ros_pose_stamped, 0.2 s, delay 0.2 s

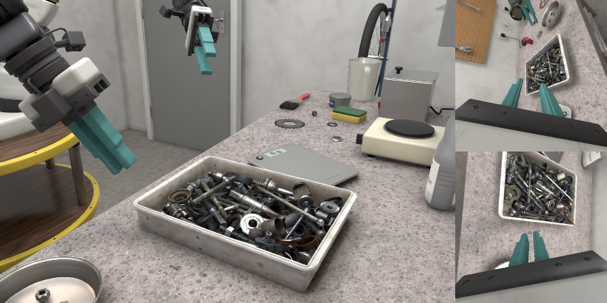R 630 -73 168, 43 31 -85, 81 27 52, 12. L 543 289 251, 64 -64 -43, -40 21 -89, 37. Camera 1032 -426 403, -48 78 -40, 85 52 0
right_pose: {position: {x: 0.6301, y: -0.0730, z: 0.1676}, orientation: {x: 0.543, y: 0.792, z: 0.261, w: 0.095}}
right_gripper: {position: 0.0123}
left_pose: {position: {x: 0.5435, y: 0.2893, z: 0.2509}, orientation: {x: -0.376, y: 0.758, z: -0.505, w: 0.170}}
left_gripper: {position: 0.0365}

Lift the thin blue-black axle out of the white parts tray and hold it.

right_pose: {position: {x: 0.6472, y: -0.0498, z: 0.1498}, orientation: {x: 0.436, y: 0.876, z: 0.183, w: 0.096}}
left_pose: {position: {x: 0.5518, y: 0.2746, z: 0.2541}, orientation: {x: -0.240, y: 0.822, z: -0.481, w: 0.190}}
